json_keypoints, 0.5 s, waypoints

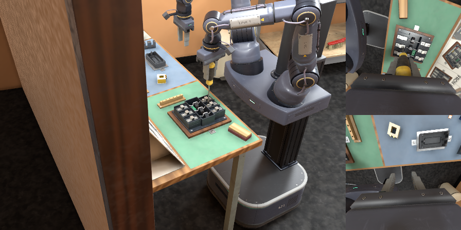R 339 -290 1028, 0 0 -100, 0 -100 0, 45. L 417 54 1066, -1 0 -100, 98 18 -1, 29. Base. Camera 1146 1092 1915, -36 -67 -64, -88 48 0
{"right": {"points": [339.6, -290.6, 1147.8, 339.3, -257.6, 1027.9, 339.6, -323.0, 1027.7]}, "left": {"points": [417.8, 53.7, 1186.2, 441.2, 58.5, 1066.1, 393.1, 49.5, 1066.3]}, "base": [0.0, 0.0, 0.000]}

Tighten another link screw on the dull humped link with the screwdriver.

{"right": {"points": [339.7, -290.5, 1147.7, 339.4, -257.5, 1027.8, 339.7, -322.9, 1027.7]}, "left": {"points": [417.2, 55.2, 1179.4, 425.7, 50.5, 1059.4, 407.9, 60.2, 1059.4]}}
